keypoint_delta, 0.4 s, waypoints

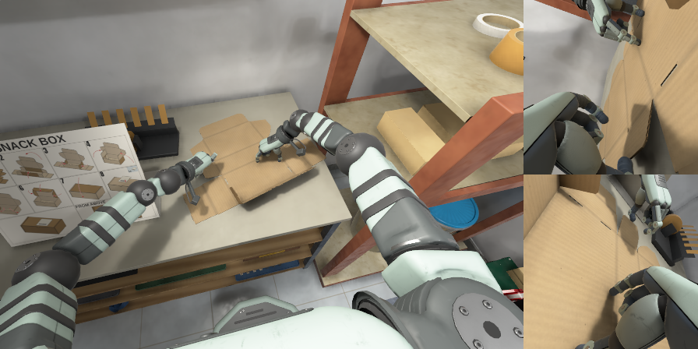R 25 659 521, -1 100 0, -100 -1 -4, 48, tips 13 -3 104, 12 78 105, 5 37 61, -9 34 55. L -192 641 479, -5 87 49, -65 34 -68, 30, tips 12 -9 92, 13 -67 91, 5 -37 63, -9 -34 56. Base. Head -13 55. Camera 671, 0 82 57, 100 0 0

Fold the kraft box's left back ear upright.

R501508498495501498504501498t500503500i500500501m500500499r500500499 L509482494538484541531471524t504495498m500500500r500500499 B500499500
